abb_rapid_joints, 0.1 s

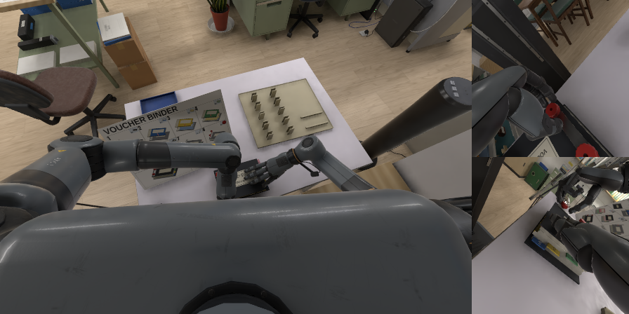R joints -1 34 -30 68 -88 69 58, 323 -156 726, -3 24 -97, -25 94 24, 28, tips 58 103 74, 33 143 96, 6 153 101, -22 144 97. L joints 42 31 -87 104 81 -81 -102, 250 33 787, 0 1 -100, 100 -4 -1, 30, tips 17 -23 123, 26 -70 125, 6 -70 124, -13 -41 67. Torso joints 770. Base. Head -4 68. Camera 106 -4 1500, 38 -3 -93, -7 -100 0
T_ROB_R: MoveAbsJ [-1.4,34.4,-29.9,68.4,-87.7,69.0,57.9], vmax, fine, tool0;
T_ROB_R: g_MoveTo 28.1;
T_ROB_R: Set_thumb [58.1,103.4,73.7];
T_ROB_R: Set_index [33.3,142.7,96.4];
T_ROB_R: Set_middle [5.6,153.3,100.8];
T_ROB_R: Set_ring [-21.9,144.0,96.8];
T_ROB_L: MoveAbsJ [41.7,30.6,-87.1,103.9,80.6,-81.2,-102.3], vmax, fine, tool0;
T_ROB_L: g_MoveTo 30.3;
T_ROB_L: Set_thumb [16.8,-23.4,123.2];
T_ROB_L: Set_index [25.6,-70.2,124.9];
T_ROB_L: Set_middle [5.6,-70.3,124.4];
T_ROB_L: Set_ring [-13.1,-40.5,66.6];
Set_torso [770.4];
Set_base [0.0,0.0,0.0];
Set_head [-3.8,67.9];

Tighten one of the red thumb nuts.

T_ROB_R: MoveAbsJ [-1.2,34.9,-31.0,69.2,-90.8,66.5,60.5], vmax, fine, tool0;
T_ROB_R: g_MoveTo 13.3;
T_ROB_R: Set_thumb [57.8,103.6,73.7];
T_ROB_R: Set_index [32.3,139.8,99.3];
T_ROB_R: Set_middle [5.6,129.7,120.4];
T_ROB_R: Set_ring [-21.9,145.1,96.7];
T_ROB_L: MoveAbsJ [34.6,39.2,-81.6,109.9,78.2,-68.0,-83.8], vmax, fine, tool0;
T_ROB_L: Set_thumb [16.9,-24.1,124.0];
T_ROB_L: Set_index [25.3,-70.6,124.9];
T_ROB_L: Set_middle [5.6,-69.9,124.4];
T_ROB_L: Set_ring [-13.2,-40.5,66.7];
Set_torso [769.5];
